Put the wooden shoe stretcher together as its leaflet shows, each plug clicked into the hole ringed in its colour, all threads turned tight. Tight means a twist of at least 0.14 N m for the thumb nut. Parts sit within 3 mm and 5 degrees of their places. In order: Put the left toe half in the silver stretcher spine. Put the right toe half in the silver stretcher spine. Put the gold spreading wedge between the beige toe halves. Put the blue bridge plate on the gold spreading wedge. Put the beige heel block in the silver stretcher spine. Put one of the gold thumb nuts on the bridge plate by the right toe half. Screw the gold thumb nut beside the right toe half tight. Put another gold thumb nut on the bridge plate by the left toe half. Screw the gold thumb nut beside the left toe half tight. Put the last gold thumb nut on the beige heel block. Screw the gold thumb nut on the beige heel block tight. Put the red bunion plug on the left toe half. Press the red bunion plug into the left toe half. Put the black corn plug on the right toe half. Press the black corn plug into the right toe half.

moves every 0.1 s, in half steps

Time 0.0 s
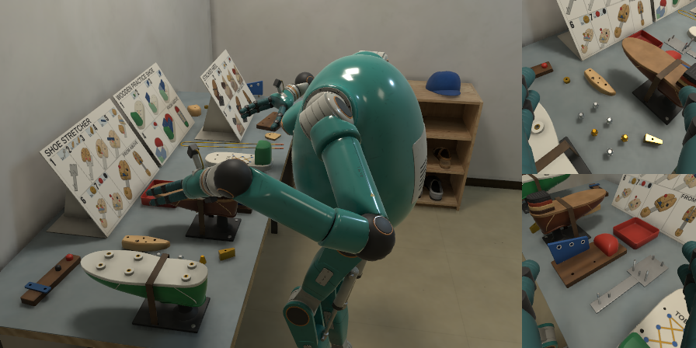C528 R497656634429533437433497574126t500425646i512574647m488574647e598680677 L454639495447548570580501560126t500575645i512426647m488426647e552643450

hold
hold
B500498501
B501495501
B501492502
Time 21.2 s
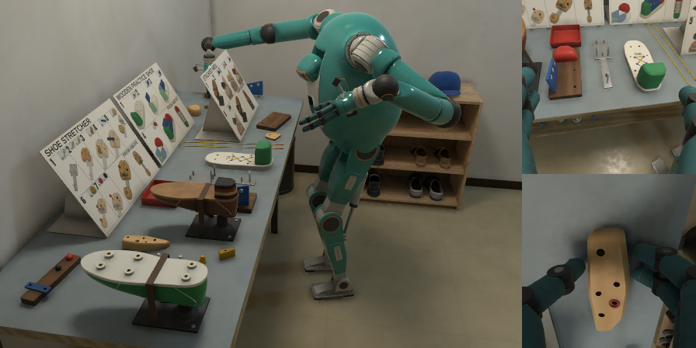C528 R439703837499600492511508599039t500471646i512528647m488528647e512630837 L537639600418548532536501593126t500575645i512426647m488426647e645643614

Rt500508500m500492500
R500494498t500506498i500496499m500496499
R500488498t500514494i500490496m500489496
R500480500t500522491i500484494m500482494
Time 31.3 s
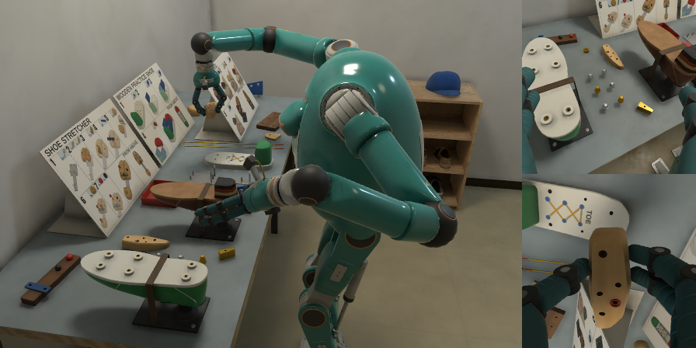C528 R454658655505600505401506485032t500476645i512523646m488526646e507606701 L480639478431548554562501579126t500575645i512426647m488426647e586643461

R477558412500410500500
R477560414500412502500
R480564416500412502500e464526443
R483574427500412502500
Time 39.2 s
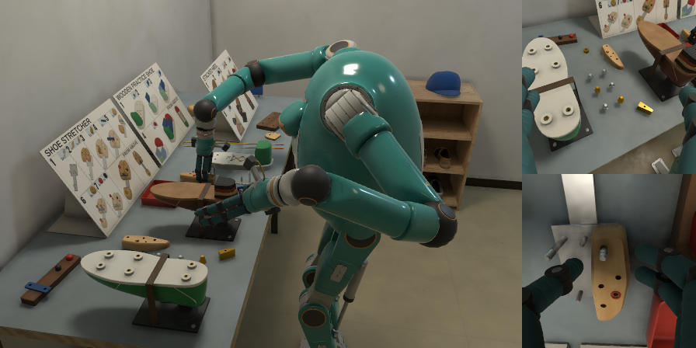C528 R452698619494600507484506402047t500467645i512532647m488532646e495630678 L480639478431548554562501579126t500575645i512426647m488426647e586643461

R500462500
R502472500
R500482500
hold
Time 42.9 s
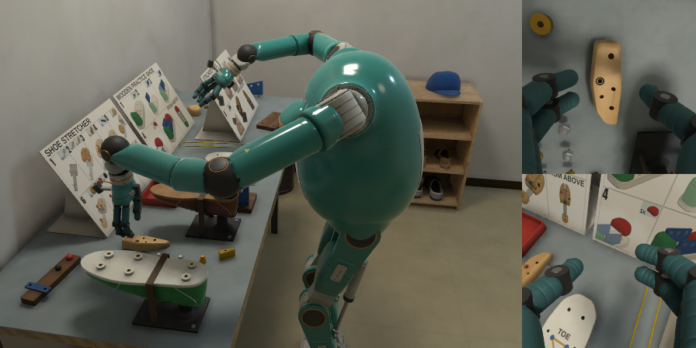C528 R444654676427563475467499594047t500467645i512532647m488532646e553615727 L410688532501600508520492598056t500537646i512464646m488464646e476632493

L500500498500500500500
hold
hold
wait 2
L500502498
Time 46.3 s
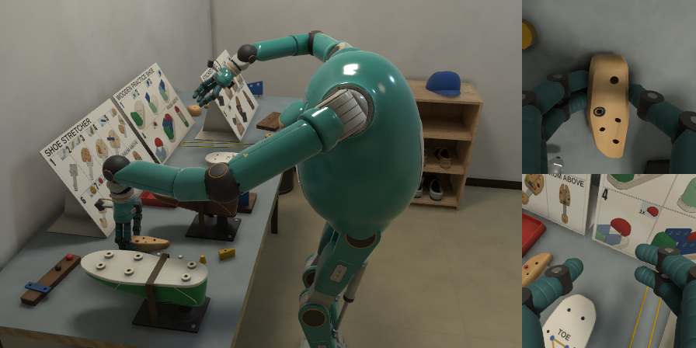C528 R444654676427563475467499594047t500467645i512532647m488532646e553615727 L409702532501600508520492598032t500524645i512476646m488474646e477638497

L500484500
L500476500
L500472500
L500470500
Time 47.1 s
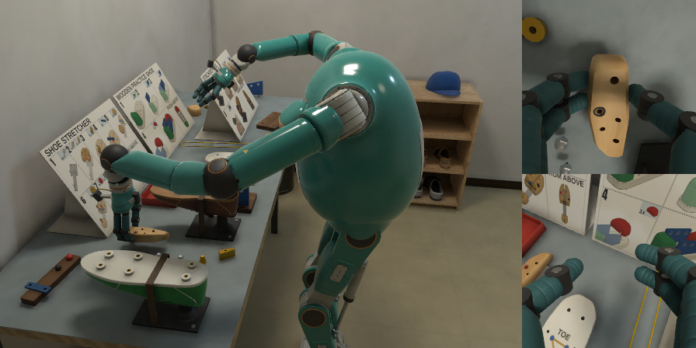C528 R444654676427563475467499594047t500467645i512532647m488532646e553615727 L409694532502600508520492598032t500524645i512476646m488474646e476634495

hold
L498472500500488500500
L496442502498472500500
L494412503498460500500
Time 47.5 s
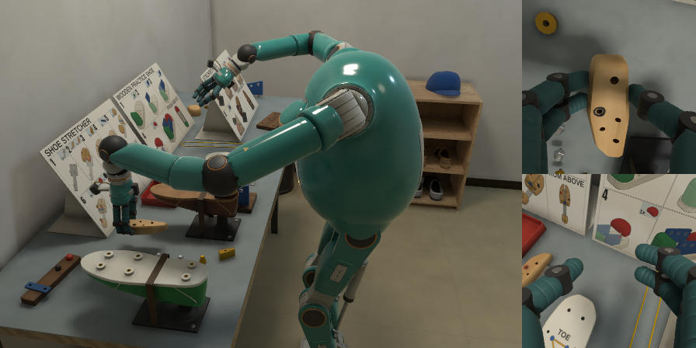C528 R444653676427563475467499594047t500467645i512532647m488532646e553615727 L409686533500600508506492600032t500524645i512476646m488474646e476632495

L490400505500452498500e490464503
L484394506500446498500e485460514
L483396512500446498500
L482396524500448498500
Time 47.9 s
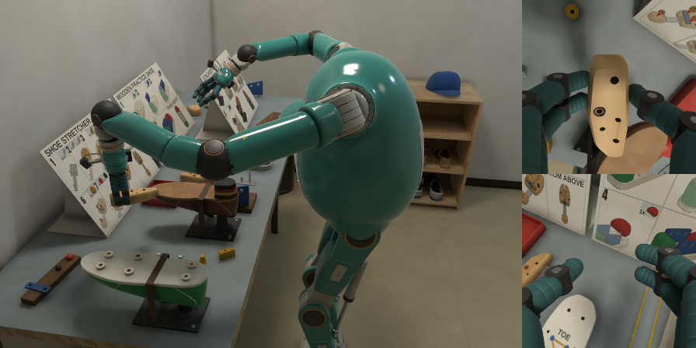C528 R444654676427563475467499594047t500467645i512532647m488532646e553615727 L405663534498600508467492594032t500524645i512476646m488474646e473623496

L483398536500446498500
L489406551498446498500e478432538
L495416567498446498500e480430542
L502432582500448498500e483442550
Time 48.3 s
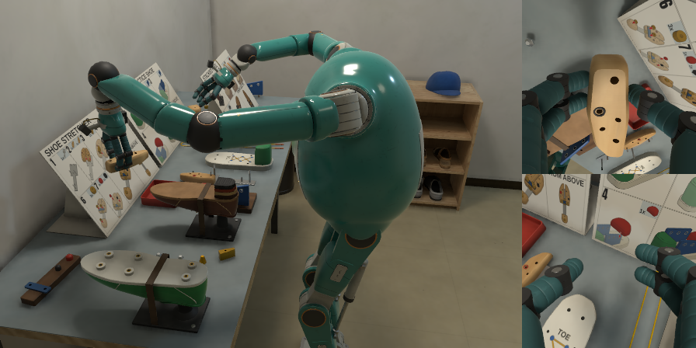C528 R444654676427563475467499594047t500467645i512532647m488532646e553615727 L403644546496600506433493574032t500524645i512476646m488474646e468610505

L508448596500448498500e486456558
L514460601500448500500e490460559
L518472603500450500500e492468559
L524476604500452500500
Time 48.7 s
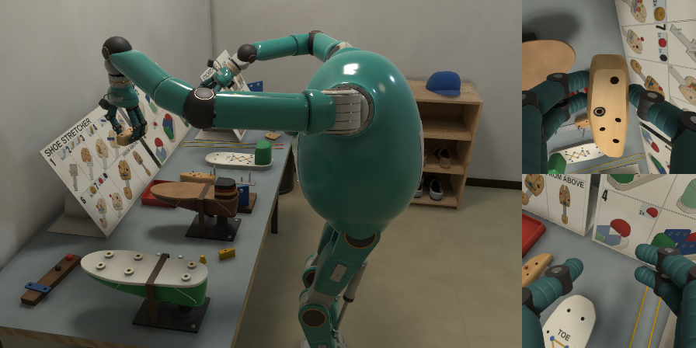C528 R444653676427563475467499594047t500467645i512532647m488532646e553615727 L407636568494600504411493544032t500524645i512476646m488474646e466601517

L530490603500450498500
L536490603502450498500
L542494602502452498500e500482558
L548500600500452500500e502482556
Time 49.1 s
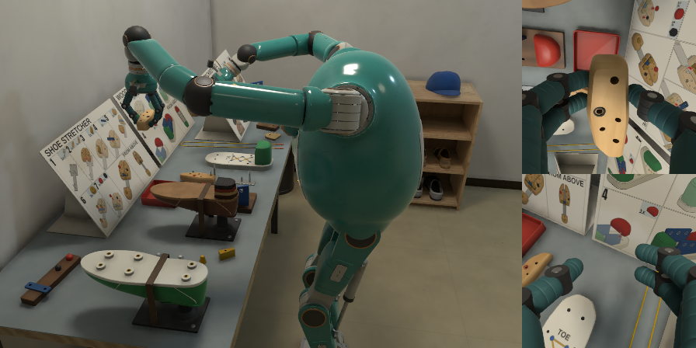C528 R444654676427563475467499594047t500467645i512532647m488532646e553615727 L415635590494600503401494510032t500524645i512476646m488474646e465598531

L552502595500450500500
L556508593502450498500
L557514591502450498500
L561522586500450500500m500521493
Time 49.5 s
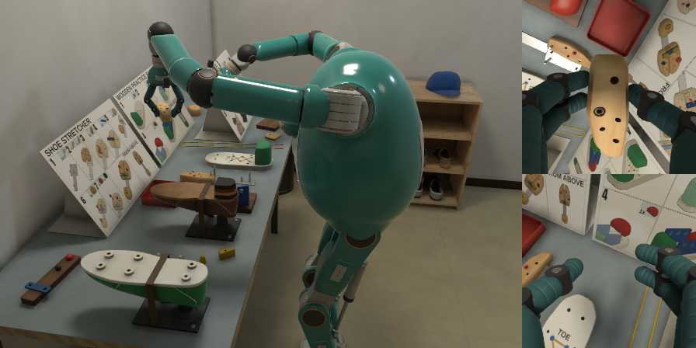C528 R444654676427563475467499594047t500467645i512532647m488532646e553615727 L428637610494600501404494473032t500524645i512476646m488474646e466598543

L564530582500450500500
L564542574500448500500
L561556566502446498500
L553574551502446500500
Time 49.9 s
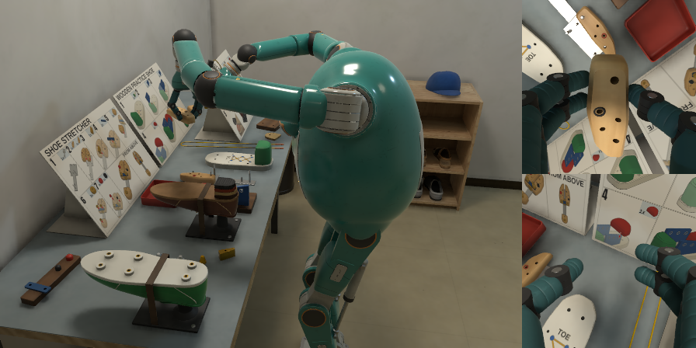C528 R444654676427563475467499594047t500467645i512532647m488532646e553615727 L441648625494600500421495438032t500524645i512476646m488474646e468602554

L546590534500446500500
L536598517500444500500
L527604505502444500500
L518606498502446500500e506570495
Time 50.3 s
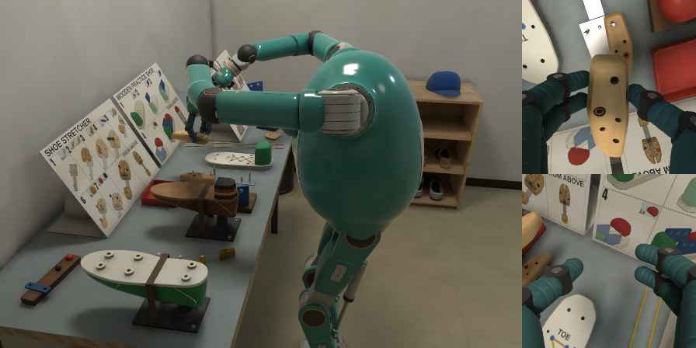C528 R444654676427563475467499594047t500467645i512532647m488532646e553615727 L448669628494600498452495412032t500524645i512476646m488474646e469614557

L514602495500450500500
L508588495500456500500
L504568498500466500500e510550501
L500536498500482500500
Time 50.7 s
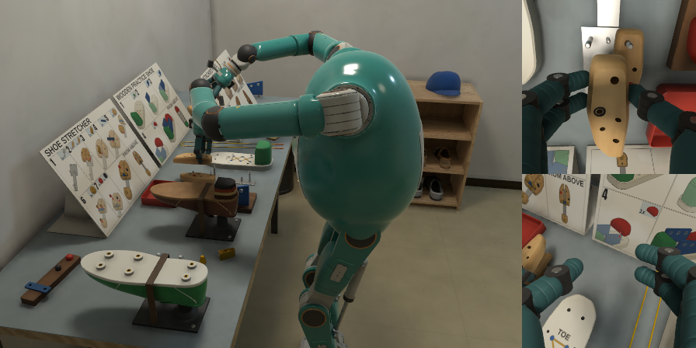C528 R444654676427563475467499594047t500467645i512532647m488532646e553615727 L450687628495600496480496402032t500524645i512476646m488474646e471627557

L500510500
hold
L500500500500500502500
hold
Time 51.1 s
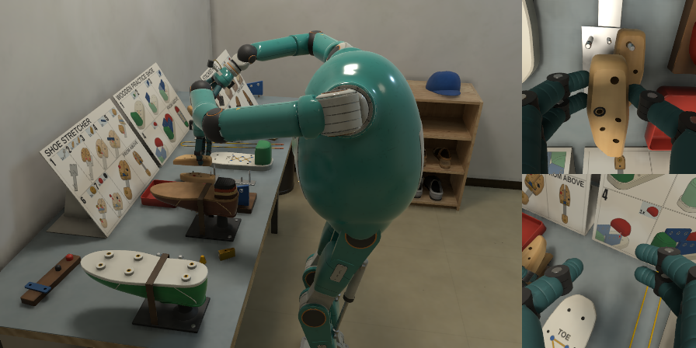C528 R444654676427563475467499594047t500467645i512532647m488532646e553615727 L450687628495600496480495402032t500524645i512476646m488474646e471628557

hold
L513502513
L524506524500502500500
L527510525498504500500
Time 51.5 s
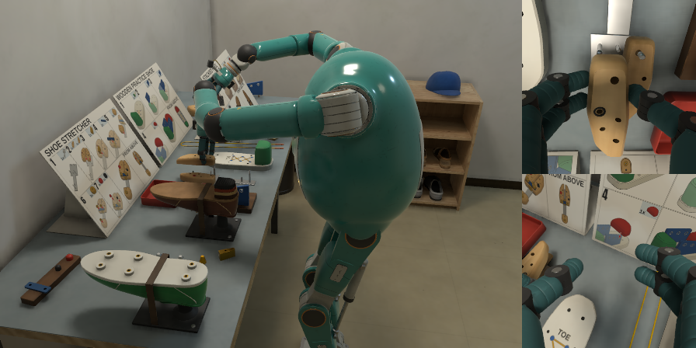C528 R444654676427563475467499594047t500467645i512532647m488532646e553615727 L453688631495600496479495402032t500524645i512476646m488474646e472628559

L520510520498504500500
L511510511
L502508504
L500506500
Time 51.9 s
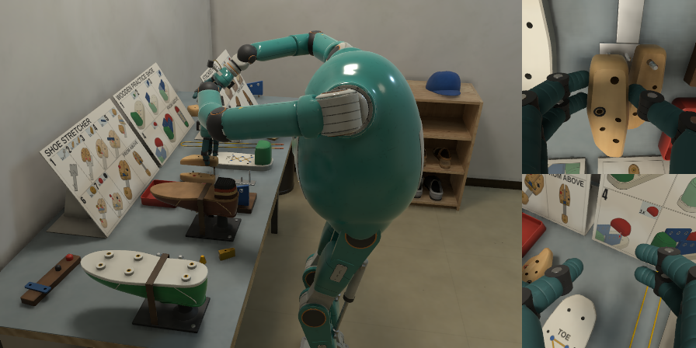C528 R444654676427563475467499594047t500467645i512532647m488532646e553615727 L455690633494600496478495403032t500524645i512476646m488474646e473629562

L500504500
L500506500
L502506500
L500504500
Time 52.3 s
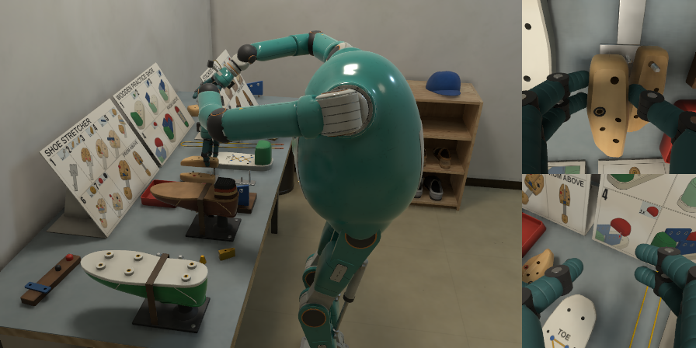C528 R444654676427563475467499594047t500467645i512532647m488532646e553615727 L455691633495600496478495403032t500524645i512476646m488474646e474630562

hold
L500500500
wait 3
L500506500
L500510500
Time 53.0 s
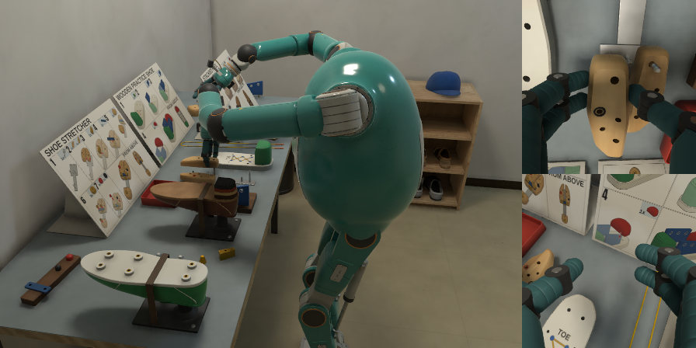C528 R444654676427563475467499594047t500467645i512532647m488532646e553615727 L455691633494600496478495403032t500524645i512476646m488474646e474630562

L500510500
L500508500
hold
L500502498
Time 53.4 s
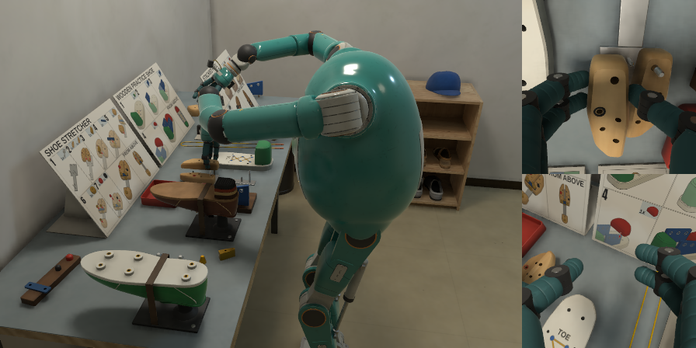C528 R444654676427563475467499594047t500467645i512532647m488532646e553615727 L455693633495600496478495403032t500524645i512476646m488474646e474631562

hold
L500502500
hold
L500502502
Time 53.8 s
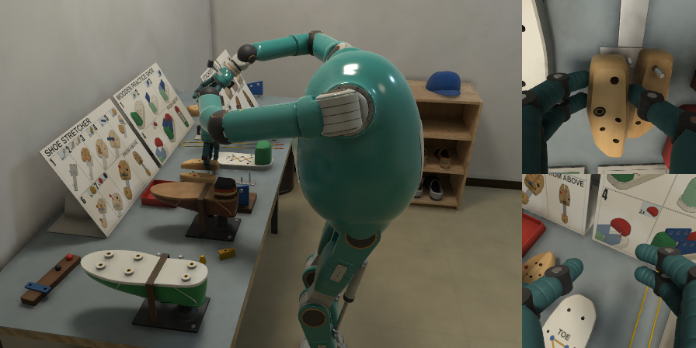C528 R444654676427563475467499594047t500467645i512532647m488532646e553615727 L455694633495600496478495403032t500524645i512476646m488474646e474631562

hold
L498502500
hold
L500502500
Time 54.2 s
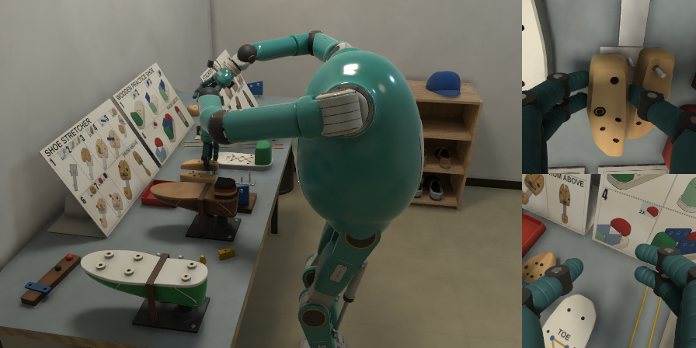C528 R444654676427563475467499594047t500467645i512532647m488532646e553615727 L455694633495600496478495403032t500524645i512476646m488474646e474631562

hold
hold
Lt500479493
hold
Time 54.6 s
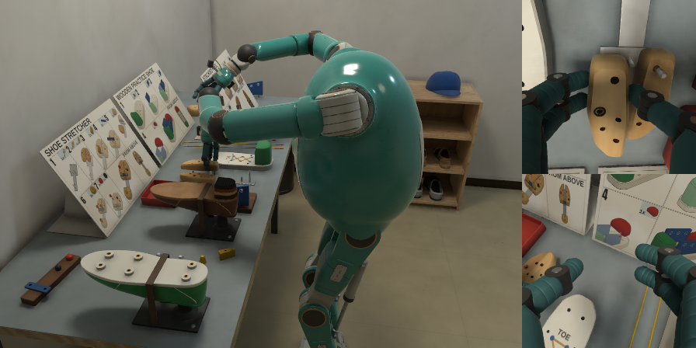C528 R444654676427563475467499594047t500467645i512532647m488532646e553615727 L455694633495600496478495403032t500524645i512477646m488474646e474631562

hold
hold
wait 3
L500504500
L500510500
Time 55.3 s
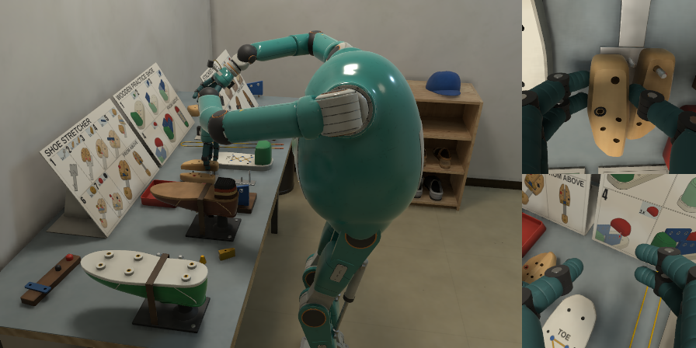C528 R444654676427563475467499594047t500467645i512532647m488532646e553615727 L455695633494600496478495403032t500524645i512477646m488475646e474632562

L502510500
L500508500
L500506500
L500506500
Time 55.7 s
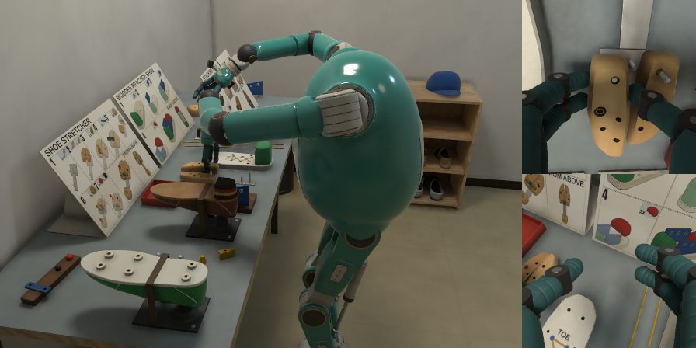C528 R444654676427563475467499594047t500467645i512532647m488532646e553615727 L455697633494600496478495403032t500524645i512477646m488475646e475633562

L500506500
L500508500
L500512500
L500516500
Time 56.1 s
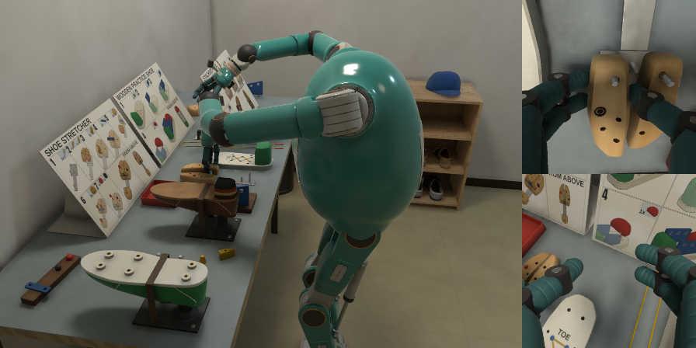C528 R444654676427563475467499594047t500467645i512532647m488532646e553615727 L455698633495600496478495403032t500524645i512477646m488475646e475633562

L500516500
L500512500
L500506498
L500504498
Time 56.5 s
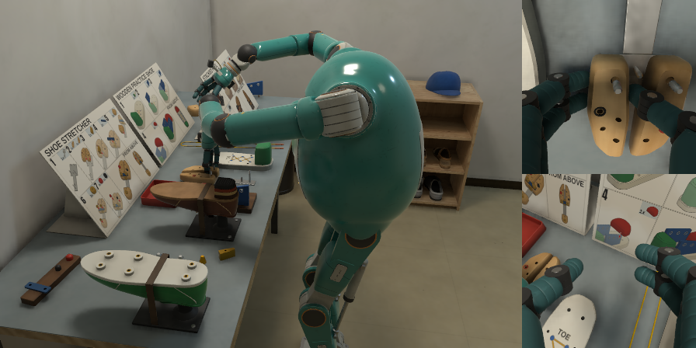C528 R444654676427563475467499594047t500467645i512532647m488532646e553615727 L455701633494600496478495403031t500524645i512477646m488475646e476634563

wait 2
Lt500484495i500512497m500516495
Lt500494499i500504499m500506499
Lt500501500i500499500m500499500
Lt500502500i500498500m500498500
Lt500504500i500497500m500497500
Li500497500
Lt500504500i500498500
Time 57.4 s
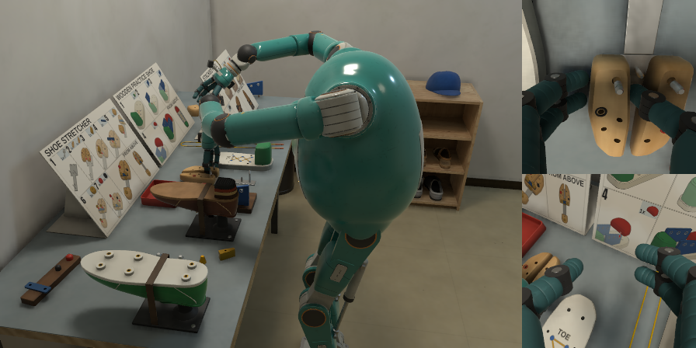C528 R444654676427563475467499594047t500467645i512532647m488532646e553615727 L455701633494600496478494403037t500526645i512473646m488471647e476634563

Lt500504500m500500499
Lm500501500
L500502498t500504501
L500502500t500504501
hold
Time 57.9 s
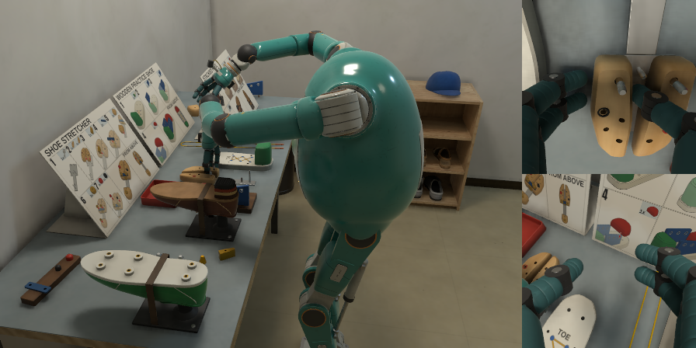C528 R444654676427563475467499594047t500467645i512532647m488532646e553615727 L455701633494600496478494403039t500528645i512473646m488472647e476634563

L500500500
L498492498
L498480498
L498464500m500499500
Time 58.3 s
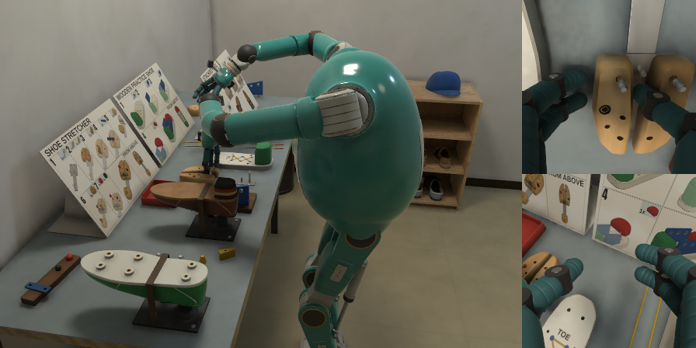C528 R444654676427563475467499594047t500467645i512532647m488532646e553615727 L455699633494600496478494403041t500530646i512473646m488472647e475634563

L500458500
L502466502t500499500i500499500
L500476500
L500488500
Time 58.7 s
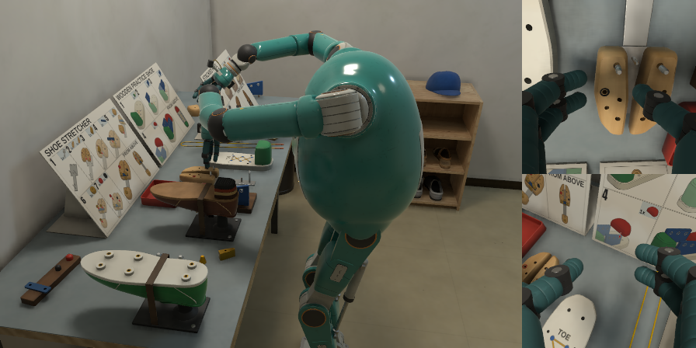C528 R444653676427563475467499594047t500467645i512532647m488532646e553615727 L455692634494600496478495403042t500531646i512472646m488471647e474630562

L500496500
Li500499500
hold
L500496500500504500500t500504500i500495500m500496500
L500472500500520500500t500508500i500492500m500492500
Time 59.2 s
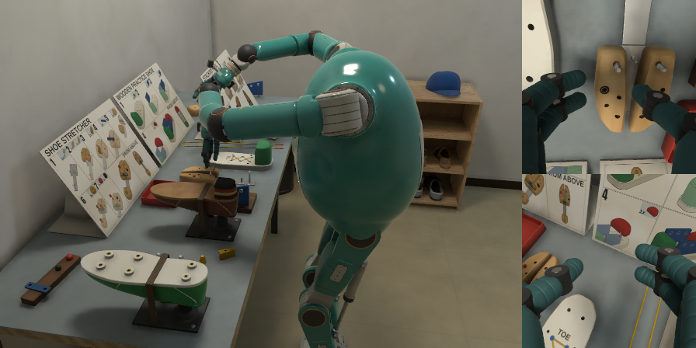C528 R444654676427563475467499594047t500467645i512532647m488532646e553615727 L455691634494600496477495403043t500531646i512470646m488471647e474630562

L500444498500538500500
L502414496500558498500
L503398490500572498500
L504394476500576500500
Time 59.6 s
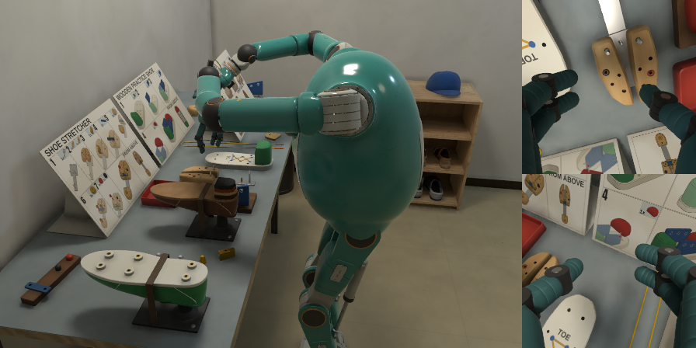C528 R444653676427563475467499594047t500467645i512532647m488532646e553615727 L456674632493600498441494419057t500538646i512464646m488464647e470620559

L508402457500578500500
L512416435498578498500
L514432418498578498500e479454412
L517452404498578498500e484460397
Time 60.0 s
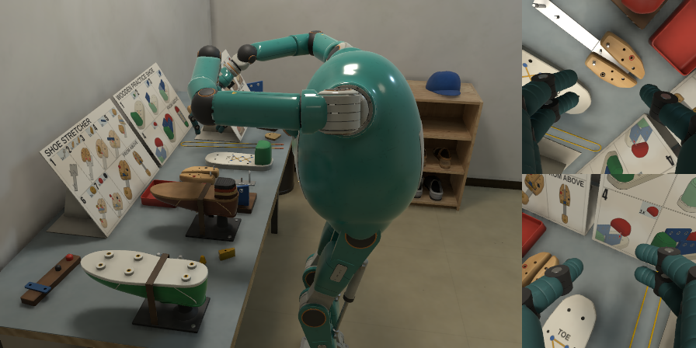C528 R444654676427563475467499594047t500467645i512532647m488532646e553615727 L458656619493600501407493465057t500538646i512464646m488464647e465610545

L518464396500578498500
L517476392498578498500
L517484392498578500500
L519490392498576500500
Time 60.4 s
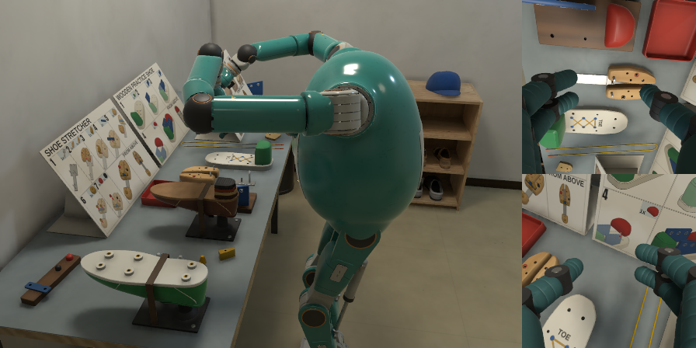C528 R444654676427563475467499594047t500467645i512532647m488532646e553615727 L462650597493600504403493522057t500538646i512464646m488464647e465606521

L519494390498576498500
L519496390498578498500
L519500390500578500500
L519504390500578500500
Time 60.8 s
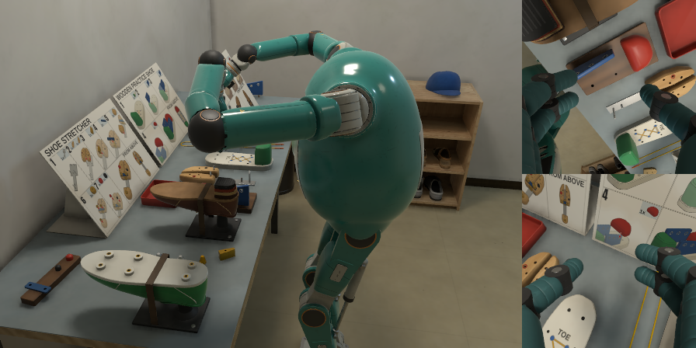C528 R444654676427563475467499594047t500467645i512532647m488532646e553615727 L466649573496600506431493572057t500538646i512464646m488464647e472607496

L519506390498578500500
L517510390498578500500
L517514392498578500500
L517520392500580500500
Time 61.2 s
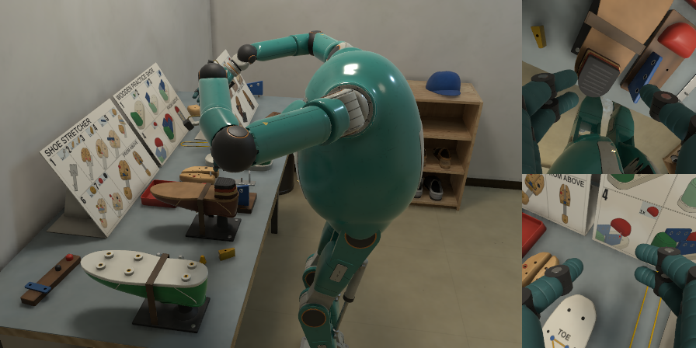C528 R444654676427563475467499594047t500467645i512532647m488532646e553615727 L470651549499600507481493598057t500538646i512464646m488464647e487606473

L518528394500580500500
L518540400500578500500
L515554408500578502500
L511574425500580502500
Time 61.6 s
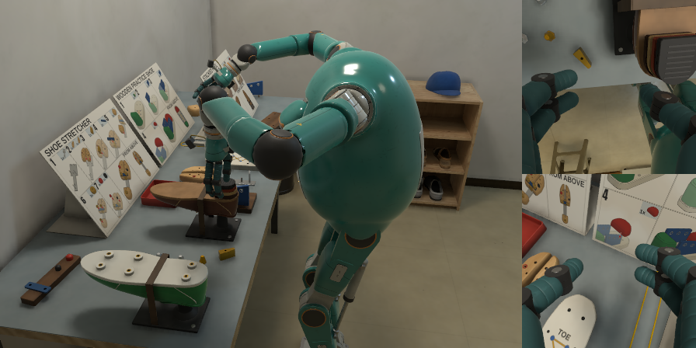C528 R444654676427563475467499594047t500467645i512532647m488532646e553615727 L473659528502600507538493592057t500538646i512464646m488464647e508601458

L508590443500580502500
L505602465500578500500
L502604482498576500500
L501590492500564500500
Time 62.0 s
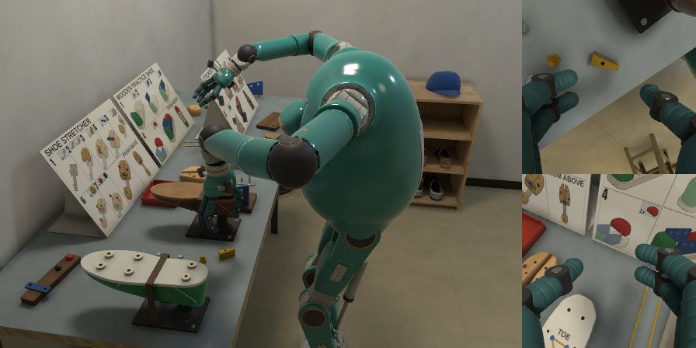C528 R445654676427563475467499594047t500467645i512532647m488532646e553615727 L475677520505600505578493562057t500538646i512464646m488464647e512606456

L500568498500548502500
L500538500500526502500
hold
L500500500500502500500
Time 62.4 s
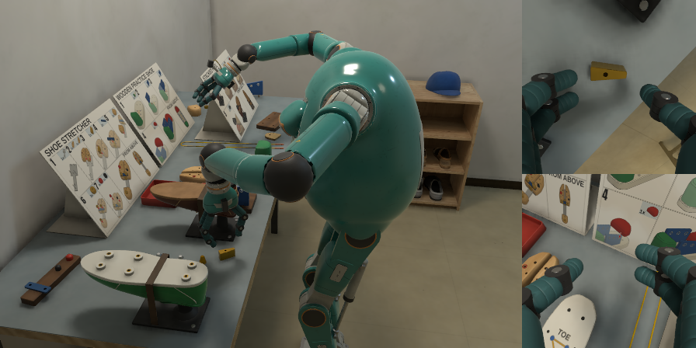C528 R444653676427563475467499594047t500467645i512532647m488532646e553615727 L475690519506600504593493537057t500538646i512464646m488464647e511612456

hold
hold
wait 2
L498498500
hold
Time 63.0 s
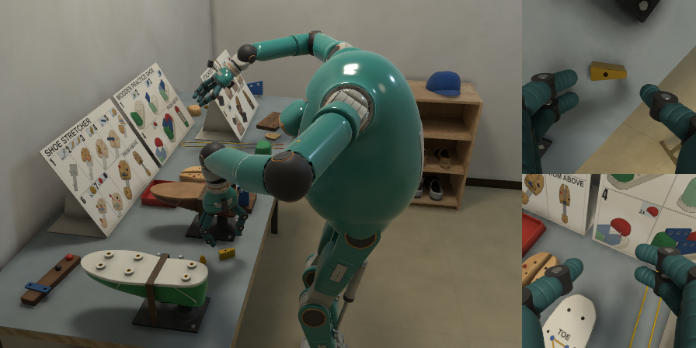C528 R444654676427563475467499594047t500467645i512532647m488532646e553615727 L475689519506600504593493536057t500538646i512464646m488464647e511612456

hold
hold
L502516500
L504532502498500500500
L504542502
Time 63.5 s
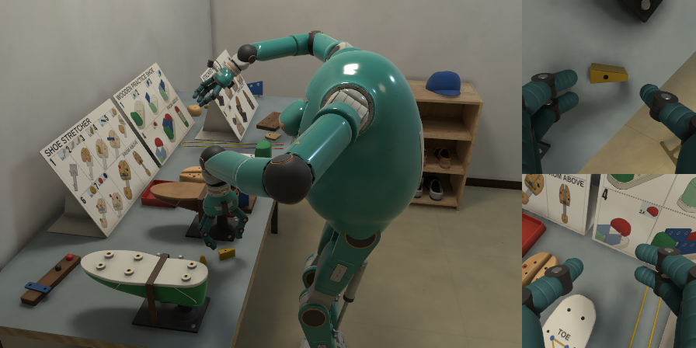C528 R444654676427563475467499594047t500467645i512532647m488532646e553615727 L475693519506600503593493536057t500538646i512464646m488464647e510614456

L502544502
L500540500
L500530500
L500516500500500500500
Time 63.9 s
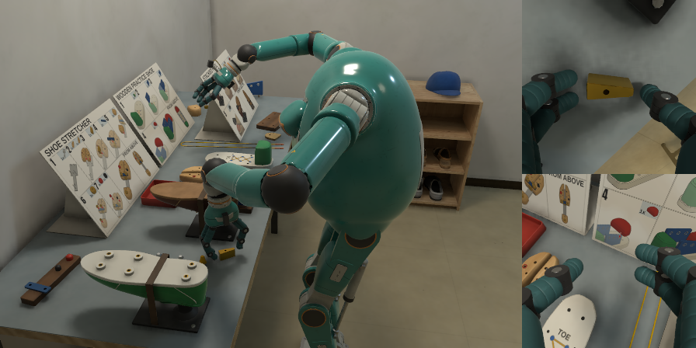C528 R444654676427563475467499594047t500467645i512532647m488532646e553615727 L475701519506600503593493536057t500538646i512464646m488464647e510619457

hold
hold
hold
L502500498t500491500i500508500m500508500
Lt500488500i500512500m500512500
